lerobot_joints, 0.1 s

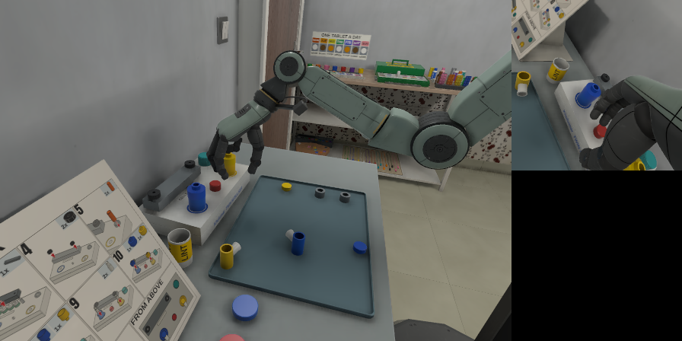R joints 15 25 89 23 -84 -36, 699 -72 928, 0 0 -100, 91 41 0, 50, tips 20 22 149, 31 91 150, 8 91 150, -13 48 80. Torso joints 691. Base. Camera 581 572 1291, 10 -87 -49, -99 -13 4
{"j1.pos": 15.2, "j2.pos": 24.9, "j3.pos": 89.3, "j4.pos": 22.5, "j5.pos": -84.3, "j6.pos": -35.8, "grip.pos": 44, "thumb_x.pos": 19.6, "thumb_y.pos": 21.5, "thumb_z.pos": 148.7, "index_x.pos": 30.8, "index_y.pos": 90.8, "index_z.pos": 149.8, "middle_x.pos": 7.6, "middle_y.pos": 91.2, "middle_z.pos": 150.1, "ring_x.pos": -13.3, "ring_y.pos": 48.1, "ring_z.pos": 79.7, "t1.pos": 690.6, "forward.pos": 0.0, "left.pos": 0.0, "turn_left.pos": 0.0}

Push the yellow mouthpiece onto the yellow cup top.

{"j1.pos": 9.5, "j2.pos": 20.8, "j3.pos": 94.5, "j4.pos": 17.9, "j5.pos": -82.5, "j6.pos": -28.0, "grip.pos": 44, "thumb_x.pos": 19.6, "thumb_y.pos": 21.5, "thumb_z.pos": 148.6, "index_x.pos": 30.4, "index_y.pos": 91.0, "index_z.pos": 149.8, "middle_x.pos": 8.6, "middle_y.pos": 91.2, "middle_z.pos": 150.1, "ring_x.pos": -13.3, "ring_y.pos": 48.1, "ring_z.pos": 78.9, "t1.pos": 690.6, "forward.pos": 0.0, "left.pos": 0.0, "turn_left.pos": 0.0}
